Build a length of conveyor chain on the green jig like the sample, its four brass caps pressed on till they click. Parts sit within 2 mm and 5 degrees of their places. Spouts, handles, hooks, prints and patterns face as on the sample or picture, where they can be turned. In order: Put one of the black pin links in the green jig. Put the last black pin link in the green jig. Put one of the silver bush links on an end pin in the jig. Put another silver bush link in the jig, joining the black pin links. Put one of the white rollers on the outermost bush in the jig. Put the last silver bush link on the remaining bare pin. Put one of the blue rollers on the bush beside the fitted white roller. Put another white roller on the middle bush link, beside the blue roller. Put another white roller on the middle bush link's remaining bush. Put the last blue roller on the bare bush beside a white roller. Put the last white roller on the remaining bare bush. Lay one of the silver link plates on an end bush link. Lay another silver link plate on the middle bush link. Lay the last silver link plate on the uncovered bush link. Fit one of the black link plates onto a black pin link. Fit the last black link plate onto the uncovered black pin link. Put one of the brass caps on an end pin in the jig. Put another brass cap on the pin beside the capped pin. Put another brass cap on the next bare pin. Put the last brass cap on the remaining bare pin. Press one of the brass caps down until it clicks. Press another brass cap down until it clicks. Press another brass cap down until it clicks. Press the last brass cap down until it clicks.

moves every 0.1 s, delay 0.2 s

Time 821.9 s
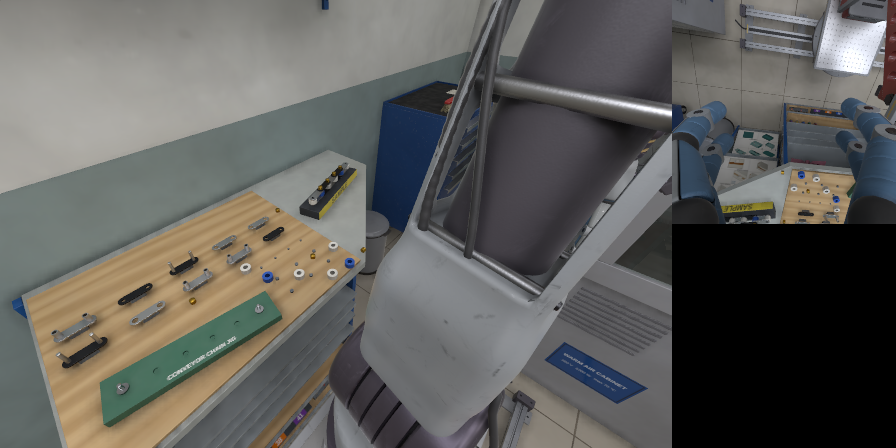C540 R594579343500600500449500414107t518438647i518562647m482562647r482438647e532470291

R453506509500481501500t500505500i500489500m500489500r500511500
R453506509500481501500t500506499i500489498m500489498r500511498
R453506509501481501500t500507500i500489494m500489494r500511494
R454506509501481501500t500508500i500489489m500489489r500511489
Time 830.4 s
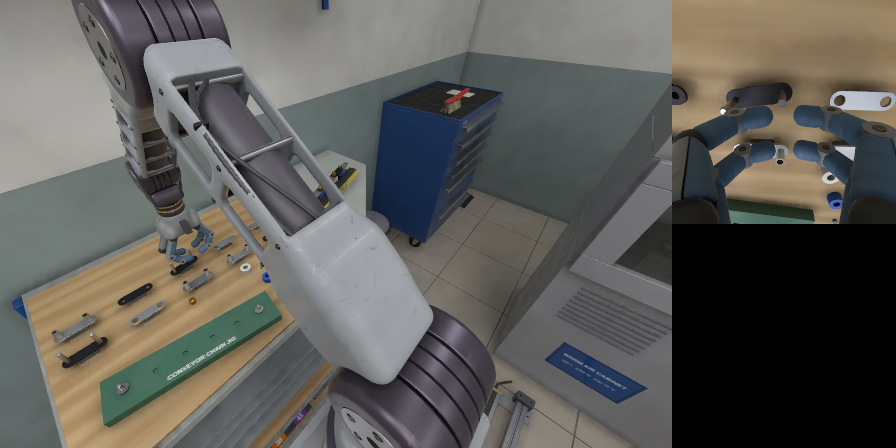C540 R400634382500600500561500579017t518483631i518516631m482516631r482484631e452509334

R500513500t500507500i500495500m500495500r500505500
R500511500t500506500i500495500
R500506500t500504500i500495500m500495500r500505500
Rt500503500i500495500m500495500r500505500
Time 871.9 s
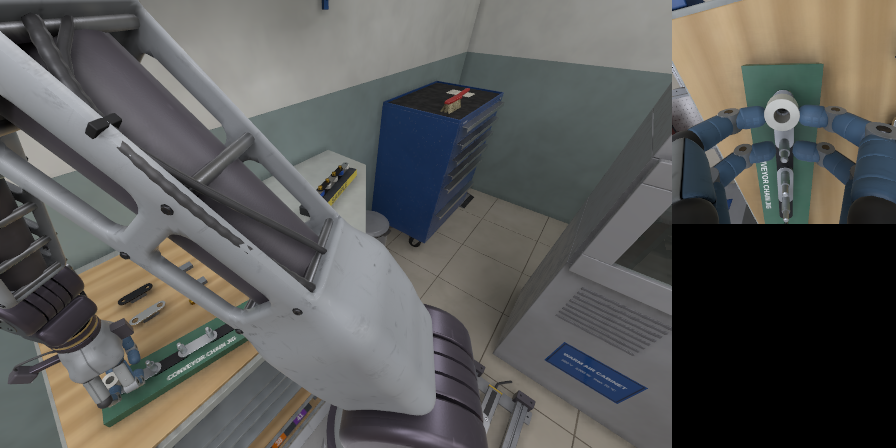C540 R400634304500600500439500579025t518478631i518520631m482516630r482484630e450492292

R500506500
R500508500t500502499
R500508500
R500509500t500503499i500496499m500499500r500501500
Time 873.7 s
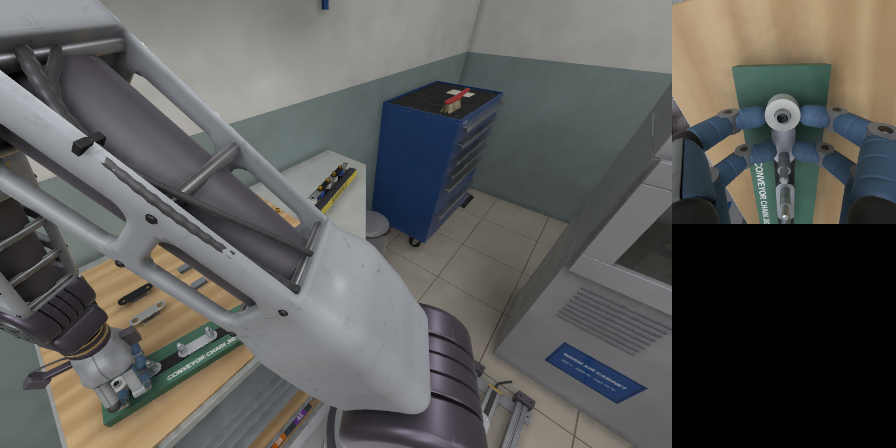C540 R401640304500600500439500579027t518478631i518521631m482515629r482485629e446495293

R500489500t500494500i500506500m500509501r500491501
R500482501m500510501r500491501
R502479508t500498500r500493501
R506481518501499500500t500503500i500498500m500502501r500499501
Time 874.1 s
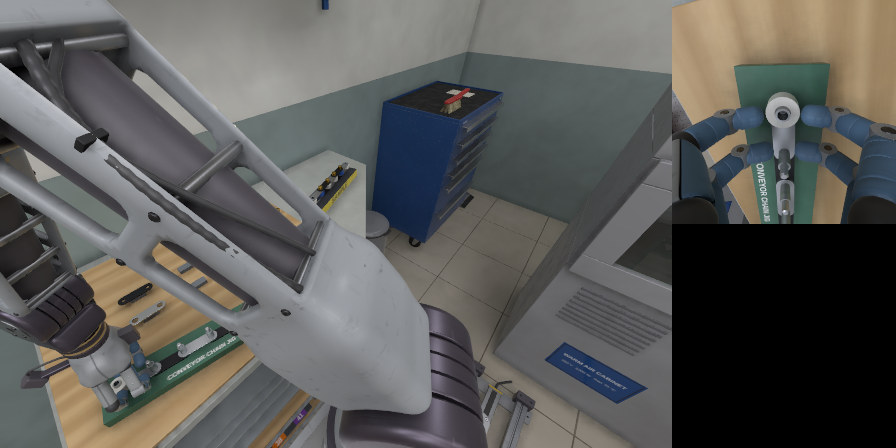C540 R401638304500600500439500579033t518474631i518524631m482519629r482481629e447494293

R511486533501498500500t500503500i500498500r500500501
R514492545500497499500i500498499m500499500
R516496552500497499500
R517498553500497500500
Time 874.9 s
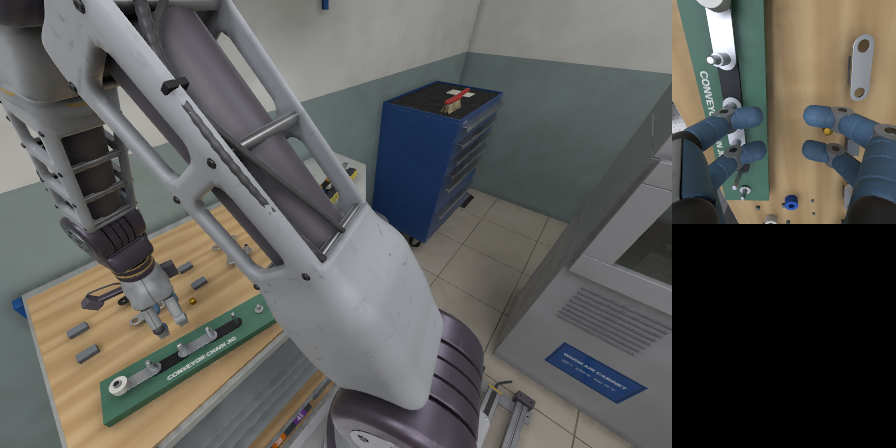C540 R411629336500600499434500575033t518475631i518525630m482525630r482475631e460490311

R517500553
R517501553500497499500
R517503554500497499500
R517505553501497500500
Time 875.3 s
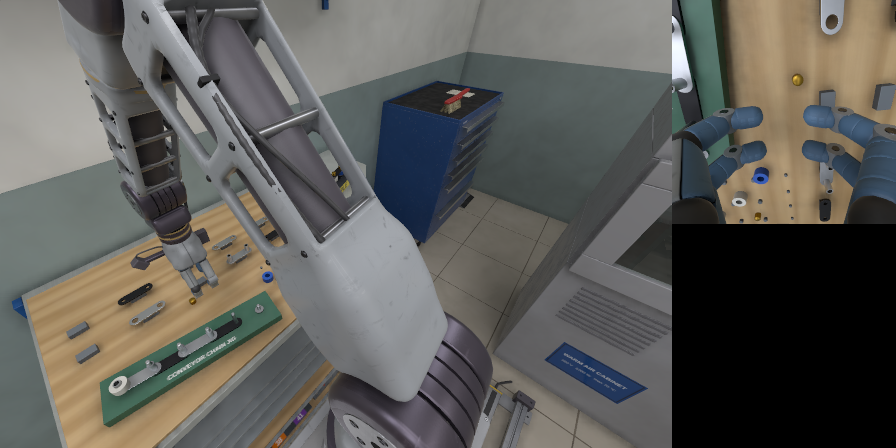C540 R419629359500600500431500573033t518475631i518525630m482525630r482475631e464493323

R516508551501497500500
R515513547501497500500
R510517533
R506516518501499500500
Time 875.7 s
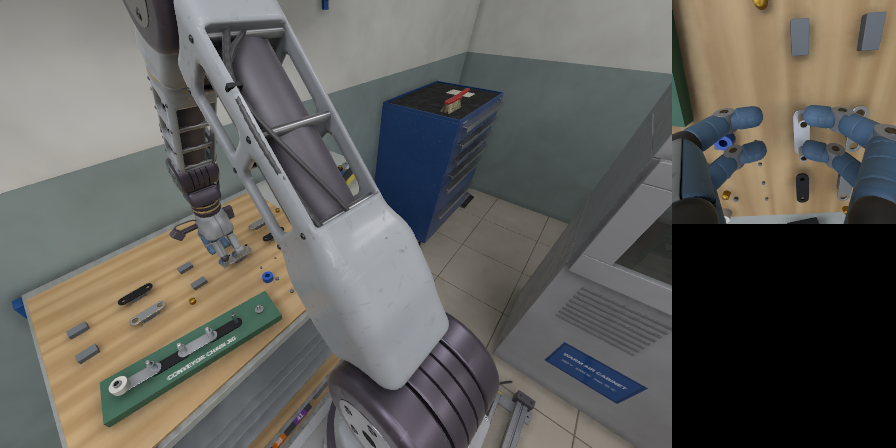C540 R425631379500600500428500569033t518475631i518525630m482525630r482475631e466498332

R502510507
hold
R500501499500500500500
hold
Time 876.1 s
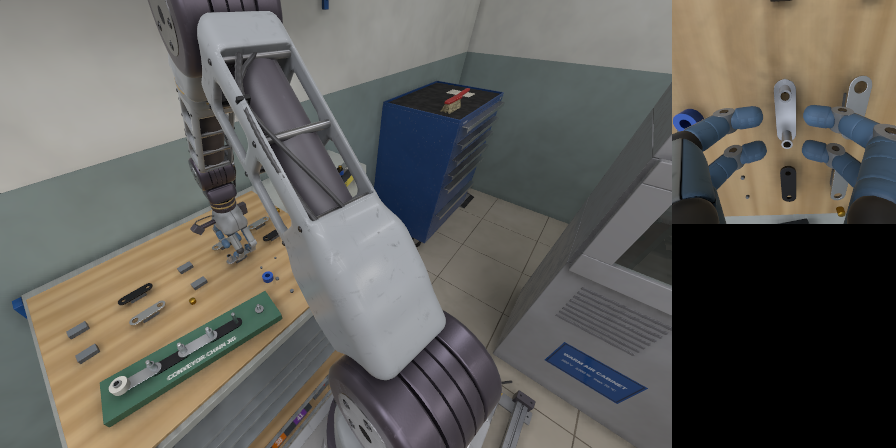C541 R428637388500600500427500568033t518475631i518525630m482525630r482475631e466503340

R500501500
R499505501
R498511501500499500500
R498518501
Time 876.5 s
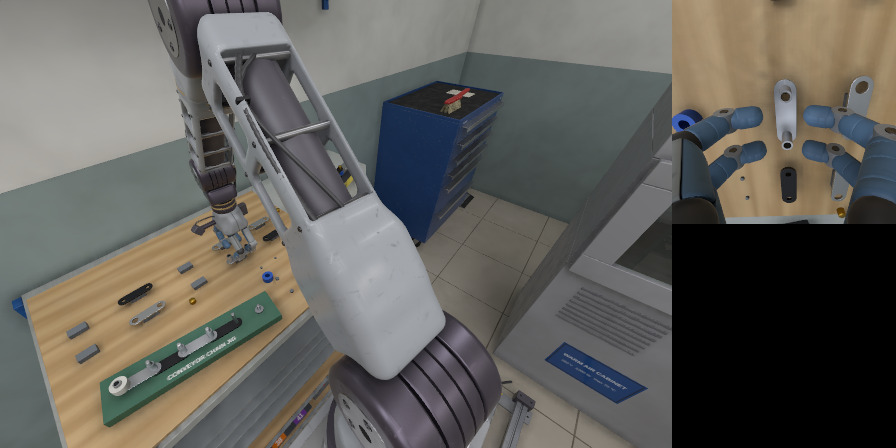C540 R428637388500600500427500568033t518475631i518525630m482525630r482475631e466503340

R499520501500499500500t500501500i500498500m500499500r500502500
R499517501t500504500i500495500m500495500r500505500
R500510500t500508500r500505500
R500505500t500504500i500495500m500495500r500505500
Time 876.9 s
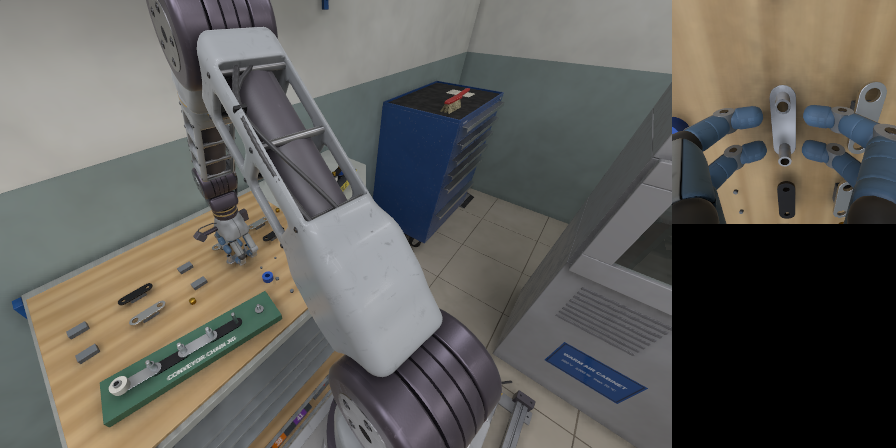C541 R427644389500600500426500567033t518475631i518524630m482524630r482475631e464508343

Rt500503499i500495500m500495500r500505499
Ri500495500m500495500r500505499
Rt500498500i500499500m500499500r500501500
Rt500500499i500496498m500496498r500505498
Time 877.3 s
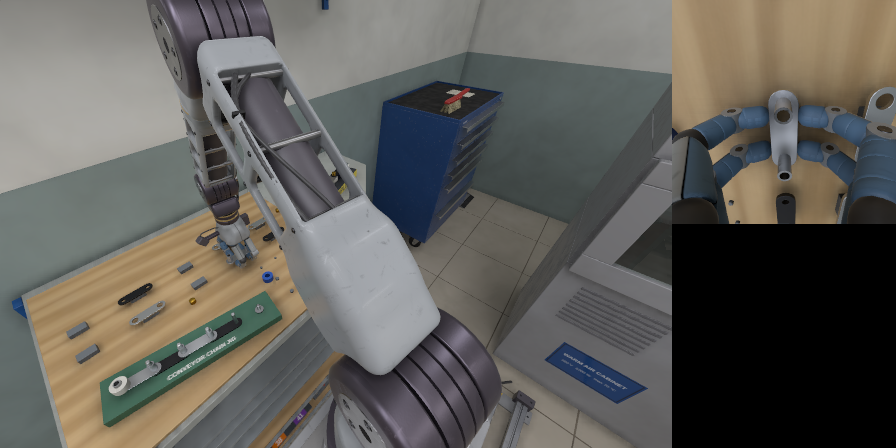C540 R427646389500600500426500567022t518481631i518519631m482519630r482481631e463509344

Rt500504498i500493496m500493496r500509496
R500499500t500506497i500490495m500490495r500511494
R500494500i500492496
R500486499
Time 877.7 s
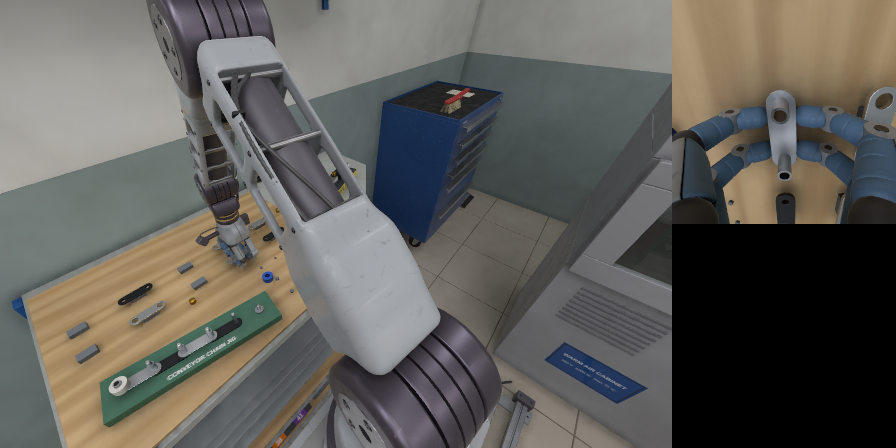C540 R427646389500600500426500567021t518480630i518517630m482518630r482482631e463509344

R501475496500502500500
R504468490500503500500t500504498
R507467481500503500500
R511472472500504500500
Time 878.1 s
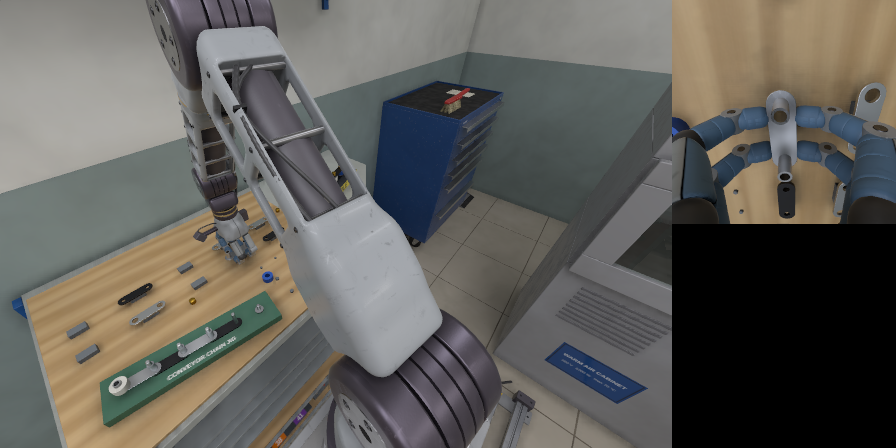C541 R428641388500600500426500568019t518481630i518516630m482517630r482482630e465506341

R514479463499504500500
R517486457499504500500
R518492454500504500500
R519496453500505499500
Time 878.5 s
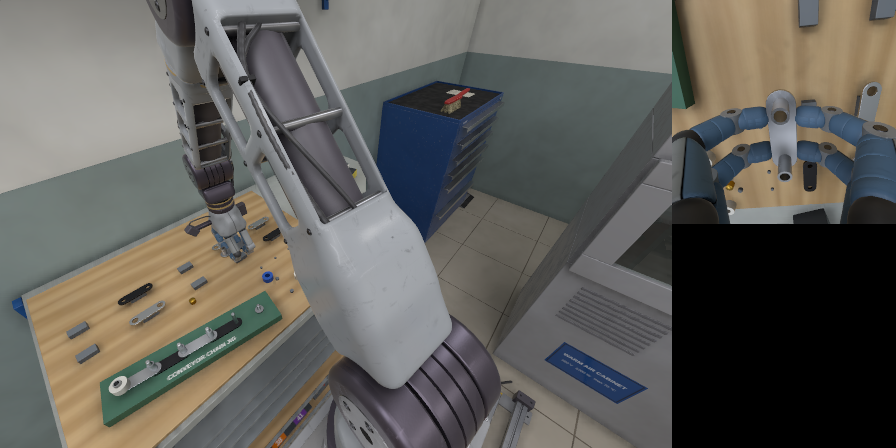C540 R432629377500600500430500572019t518481630i518516630m482517630r482482630e470494331

R519500452499505499500
R518502452499504500500
R518504454500504500500
R516507459500504500500
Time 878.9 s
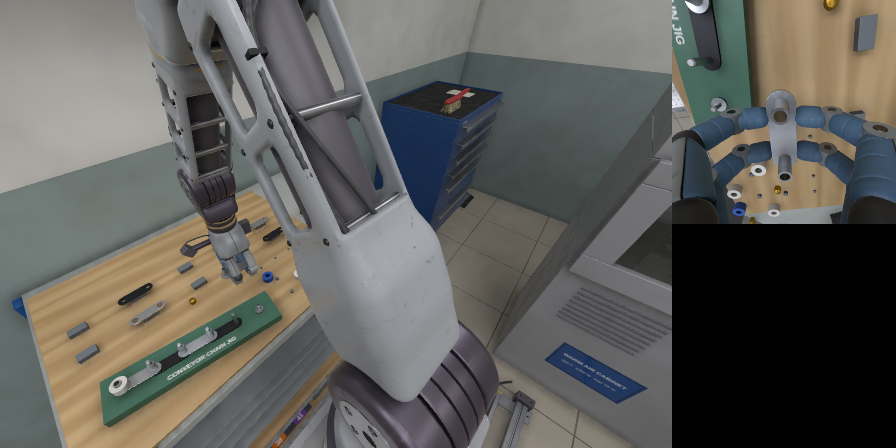C540 R440627357500600500435500576019t518481630i518516630m482517630r482482630e475485320

R511511472499503500500
R506512486
R502509495
hold
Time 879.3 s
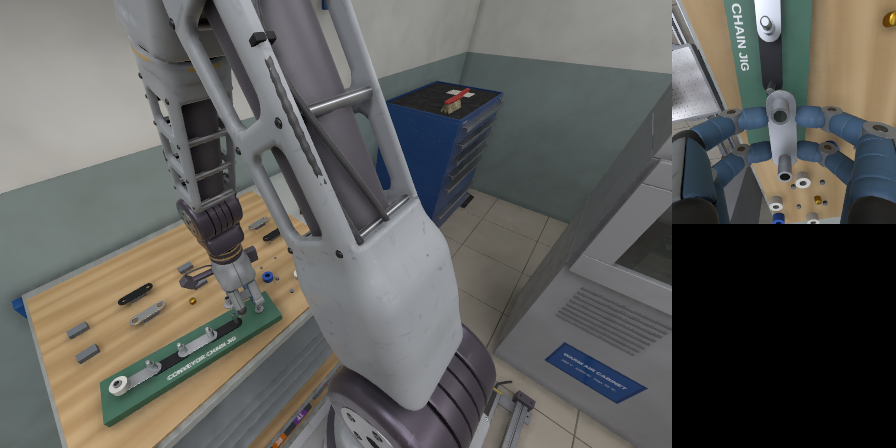C540 R446630340500600500439500580019t518481630i518516630m482517630r482482630e476482313

hold
hold
R500501500500501500500
R500502499
R501503499500501500500
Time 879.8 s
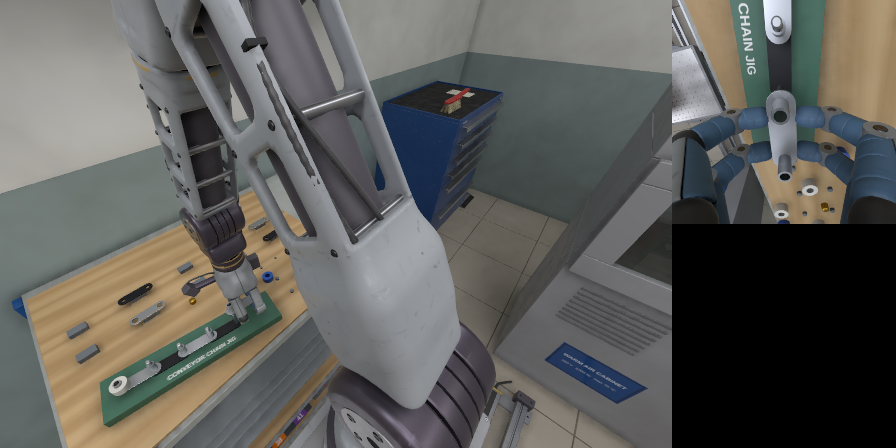C540 R447632339500600500440500580019t518481630i518516630m482517630r482482630e474483314

R501503499500501500500
R500505500500501500500
R500506500
R500508500
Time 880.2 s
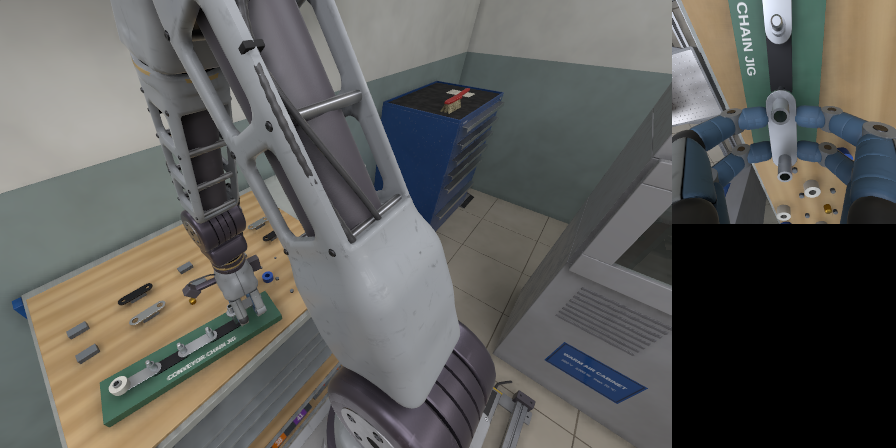C540 R447633339500600500441500581019t518481630i518516630m482517630r482482630e473484315

R500509500
R500510500
R500510500
R500510500
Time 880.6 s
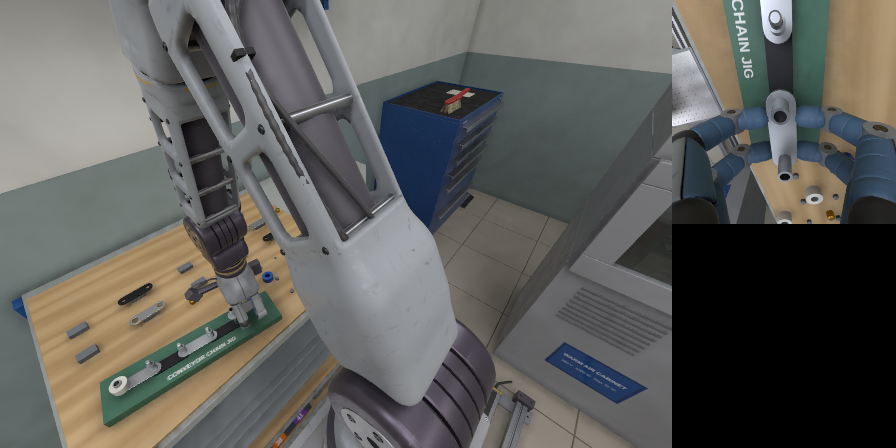C540 R447637339500600500441500581019t518481629i518516630m482517630r482482630e470487318

R500510500
R500507500
R500504500
hold
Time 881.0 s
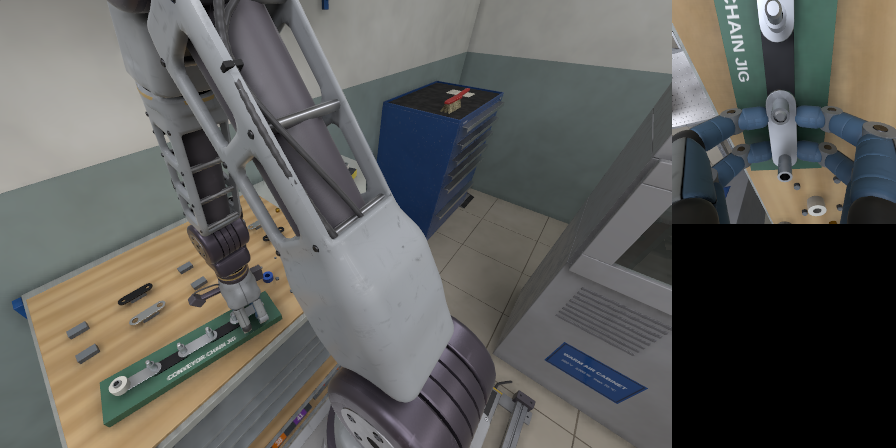C540 R447642339500600500441500581019t518481629i518516630m482517630r482483630e467489320

hold
R500500500
hold
Rt500503499i500494498m500493497r500507497
Rt500501499i500498499m500497499r500503499
R500499500t500499500i500501500m500500501r500500501
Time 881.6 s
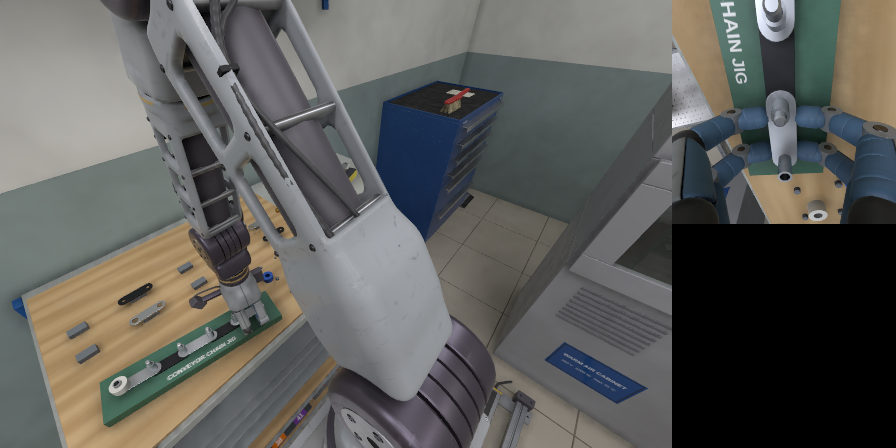C540 R447642339500600500441500581019t518481630i518516630m482517630r482482630e467490320

Rm500501500r500499500
Rt500499500
R500499500t500499500i500501500m500501499r500499499
R500497500t500497499i500503499m500503499r500498499
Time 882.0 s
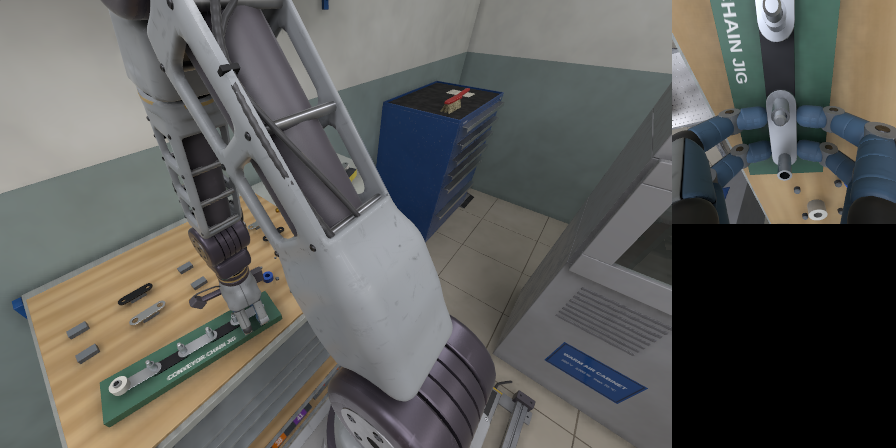C540 R447642339500600500441500581022t518480630i518518630m482519631r482481631e467490320

R500490500t500495500i500507500m500506500r500494499
R501484501t500496500r500495500
R502480507t500498501
R504481516t500501501i500501501m500501501r500499501
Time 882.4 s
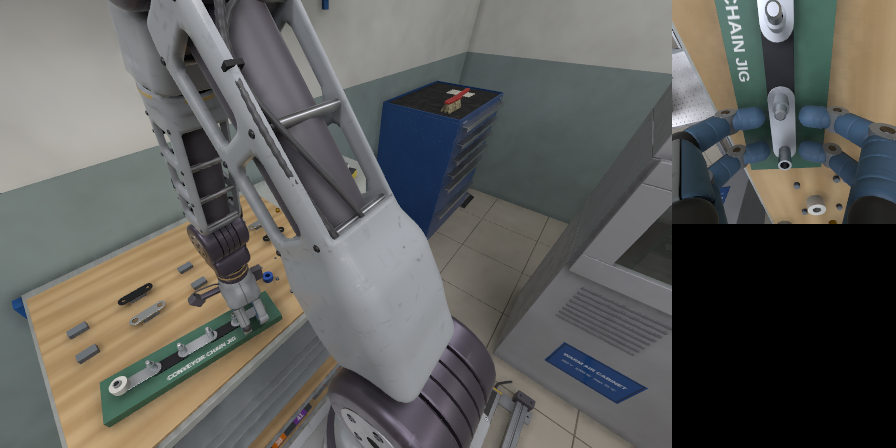C540 R447638339500600500441500581032t518475630i518523630m482523630r482476630e470487318

R507485530t500498501i500503501m500503501r500497501
R510492542500499500500m500502500r500498500
R512498549t500498500i500502500
R513503549
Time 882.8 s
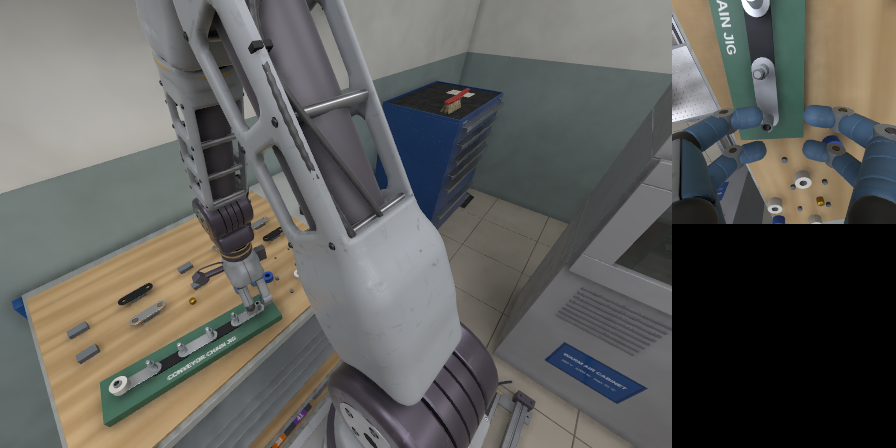C540 R449632348500600500441500581035t518474631i518526631m482526631r482474631e475484318

R512511544501499499500
R509518536
R505520523500499500500
R503518511
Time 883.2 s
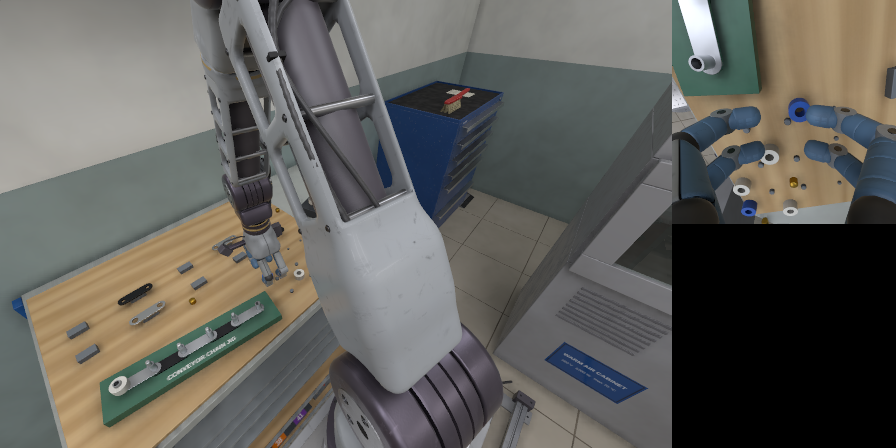C540 R454635367500600500440500580038t518473631i518527631m482527630r482473630e479488329

R501511503
hold
hold
R498507501
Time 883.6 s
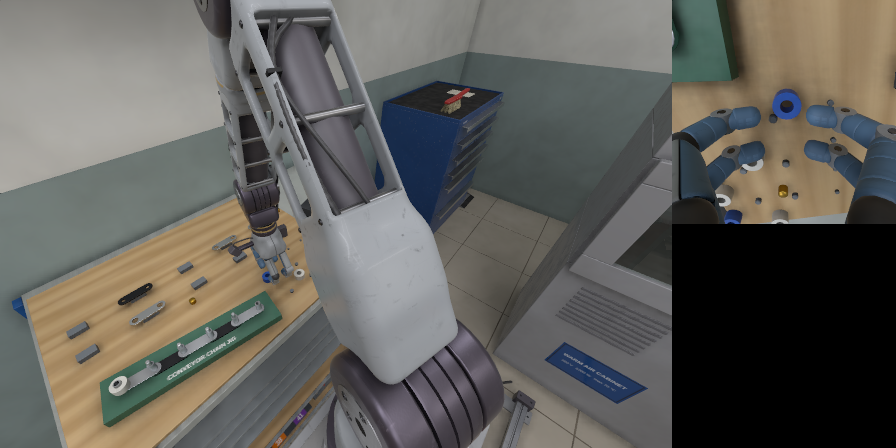C540 R455641372500600499439500580038t518473631i518527631m482527630r482473630e478494337

R497514503501500500500t500503500i500498500m500498500r500502500
R498516503t500506500i500495500m500495500r500505500
R499512501i500495500
R500507500i500495500m500495500r500505500
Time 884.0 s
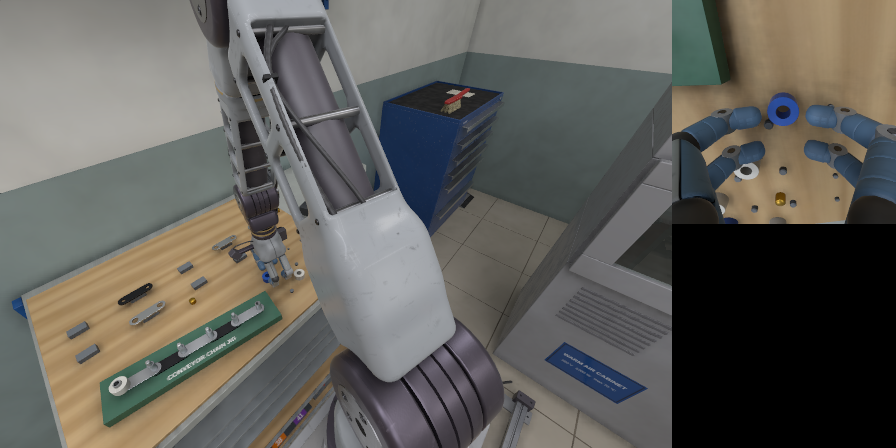C540 R455645373500600500439500579035t518474631i518526631m482526630r482474630e476496338

Rt500502500i500495500m500495500r500505500
Ri500499500
Rt500500499i500496498m500497499r500503499
Rt500503497i500491495m500494496r500506496
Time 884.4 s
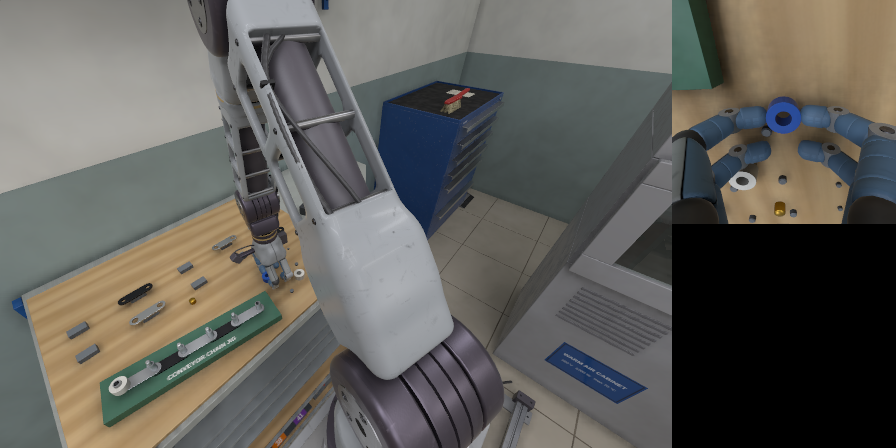C540 R454647373500600500439500580026t518479631i518521631m482520630r482480630e475499340

Rt500505496i500487493m500490494r500510494
R500499500t500506497i500489495
R499492500t500509497i500488496m500492498r500508498
R499483499t500510497i500488496
